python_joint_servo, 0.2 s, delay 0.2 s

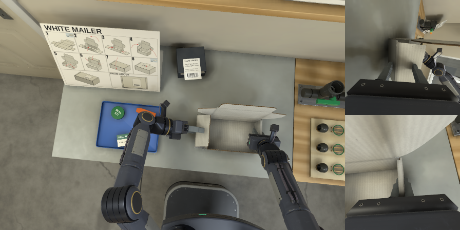R joints -45 41 -42 107 2 14 9, 549 -131 23, 51 0 -86, 0 -100 0, 9. L joints 14 42 1 84 46 73 -34, 526 124 79, 0 -91 -42, 0 -42 91, 54. Torso joints 413. Base. Camera 427 214 1078, 15 1 -99, 9 -100 0
right.servo_j([-0.778, 0.708, -0.732, 1.867, 0.042, 0.240, 0.155])
right.gripper.move(0.009)
left.servo_j([0.240, 0.729, 0.019, 1.469, 0.796, 1.277, -0.597])
left.gripper.move(0.054)
torso.move(0.413)
base.move(0.000, 0.000, 0.000)

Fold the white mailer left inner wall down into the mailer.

right.servo_j([-0.754, 0.735, -0.712, 1.887, 0.051, 0.168, 0.155])
right.gripper.move(0.007)
left.servo_j([0.129, 0.713, 0.006, 1.505, 0.805, 1.181, -0.542])
